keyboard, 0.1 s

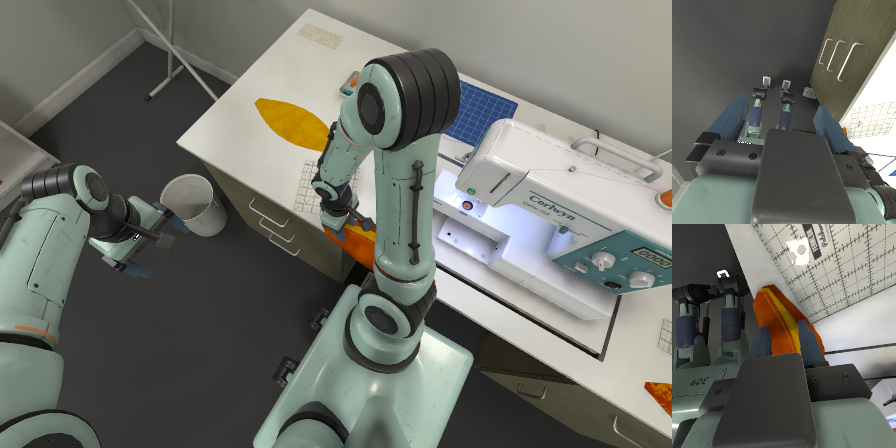R 23 764 294, 14 99 -9, 53 0 85, 40. L -333 566 178, 0 100 0, 53 0 85, 94. Camera 781, 0 93 37, 100 0 0

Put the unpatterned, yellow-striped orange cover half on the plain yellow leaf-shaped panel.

R> f3
